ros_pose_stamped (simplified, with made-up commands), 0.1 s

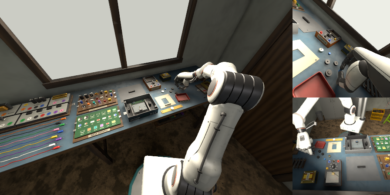R 726 -82 35, 7 5 -100, 79 61 9, 0, tips 25 53 155, 26 81 157, 9 64 89, -14 61 79, -31 59 72. Base. Head 4 45. Camera 23 161 606, 70 5 -71, 8 -100 0
pose: {position: {x: 0.7260, y: -0.0823, z: 0.0350}, orientation: {x: 0.439, y: 0.898, z: 0.039, w: 0.019}}
gripper: {position: 0.0000}
thumb: {thumb_x: 0.0246, thumb_y: 0.0533, thumb_z: 0.1547}
index: {index_x: 0.0263, index_y: 0.0806, index_z: 0.1569}
middle: {middle_x: 0.0091, middle_y: 0.0641, middle_z: 0.0890}
ring: {ring_x: -0.0144, ring_y: 0.0609, ring_z: 0.0794}
little: {little_x: -0.0311, little_y: 0.0593, little_z: 0.0720}
base: {forward: 0.0000, left: 0.0000, turn_left: 0.000}
head: {pan: 0.075, tilt: 0.794}

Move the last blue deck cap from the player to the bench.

pose: {position: {x: 0.7294, y: -0.0864, z: 0.0150}, orientation: {x: 0.440, y: 0.897, z: 0.038, w: 0.025}}
thumb: {thumb_x: 0.0286, thumb_y: 0.0793, thumb_z: 0.1387}
index: {index_x: 0.0309, index_y: 0.0557, index_z: 0.1408}
middle: {middle_x: 0.0092, middle_y: 0.0642, middle_z: 0.0889}
ring: {ring_x: -0.0146, ring_y: 0.0613, ring_z: 0.0790}
little: {little_x: -0.0305, little_y: 0.0593, little_z: 0.0720}
base: {forward: -0.0001, left: 0.0000, turn_left: 0.000}
head: {pan: 0.077, tilt: 0.794}
